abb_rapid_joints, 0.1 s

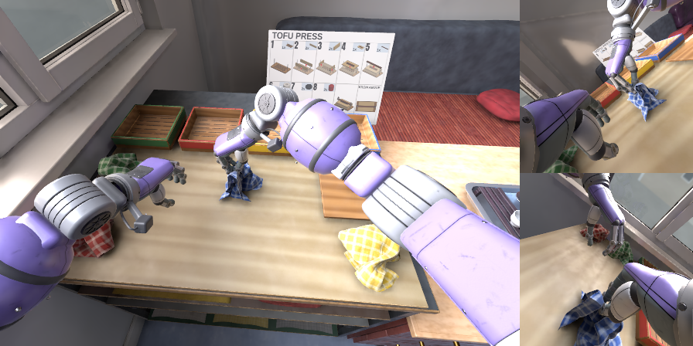R joints 84 7 -54 63 73 -72 -49, 558 72 87, 0 0 -100, 4 100 0, 0, tips 15 38 124, 21 50 126, 3 49 126, -13 47 121. L joints 32 49 -19 128 25 -57 30, 481 199 108, 25 -7 -97, -93 25 -26, 40, tips 15 -19 124, 21 -74 125, 4 -74 125, -13 -75 122. Torso joints 404. Base. Head 0 50. Camera 173 0 539, 64 0 -77, 0 -100 0
T_ROB_R: MoveAbsJ [84.4,7.4,-54.3,63.1,73.4,-71.8,-49.0], vmax, fine, tool0;
T_ROB_R: g_MoveTo 0.0;
T_ROB_R: Set_thumb [14.8,37.7,124.0];
T_ROB_R: Set_index [21.3,50.4,125.7];
T_ROB_R: Set_middle [2.5,49.4,125.7];
T_ROB_R: Set_ring [-12.8,46.7,121.2];
T_ROB_L: MoveAbsJ [31.7,49.5,-19.5,128.0,25.0,-57.5,30.4], vmax, fine, tool0;
T_ROB_L: g_MoveTo 40.4;
T_ROB_L: Set_thumb [15.0,-18.8,124.2];
T_ROB_L: Set_index [20.9,-74.4,125.1];
T_ROB_L: Set_middle [4.3,-74.1,125.2];
T_ROB_L: Set_ring [-12.6,-75.1,121.9];
Set_torso [403.7];
Set_base [0.0,0.0,0.0];
Set_head [0.1,50.0];

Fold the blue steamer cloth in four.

T_ROB_R: MoveAbsJ [85.1,8.6,-55.3,64.8,74.8,-71.1,-47.2], vmax, fine, tool0;
T_ROB_R: Set_thumb [20.7,79.3,99.8];
T_ROB_R: Set_index [18.0,24.2,111.5];
T_ROB_R: Set_middle [5.5,36.0,118.2];
T_ROB_R: Set_ring [-12.8,47.6,121.1];
T_ROB_L: MoveAbsJ [31.1,50.1,-18.1,127.9,27.5,-56.4,31.3], vmax, fine, tool0;
T_ROB_L: g_MoveTo 38.8;
T_ROB_L: Set_thumb [15.0,-20.8,124.2];
T_ROB_L: Set_index [20.9,-73.7,125.1];
T_ROB_L: Set_middle [4.3,-73.9,125.1];
T_ROB_L: Set_ring [-12.6,-72.6,121.9];
Set_torso [404.5];
Set_head [0.0,50.0];
